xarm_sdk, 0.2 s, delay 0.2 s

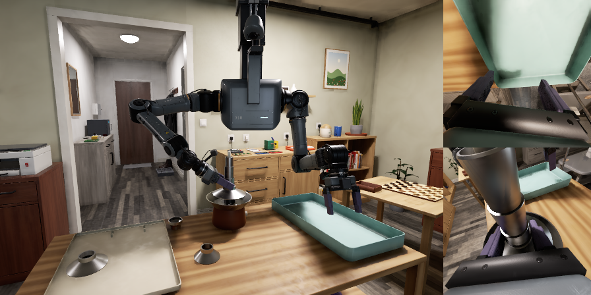R 343 -136 175, -8 85 -53, 100 10 0, 53. L 509 274 122, 31 6 -95, -2 100 5, 94. Base. Camera 1298 -196 473, -99 3 -14, 3 100 0
right.set_servo_cartesian([343.0, -136.4, 175.2, 179.6, -58.1, 96.0])
right.set_gripper_position(481)
left.set_servo_cartesian([508.7, 274.5, 122.5, 176.8, 17.8, 180.0])
left.set_gripper_position(850)
base.move(0.0, 0.0, 0.0)

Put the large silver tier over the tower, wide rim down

right.set_servo_cartesian([343.1, -136.5, 175.3, 179.6, -58.0, 96.0])
right.set_gripper_position(635)
left.set_servo_cartesian([508.6, 274.2, 122.4, 176.8, 17.8, 180.0])
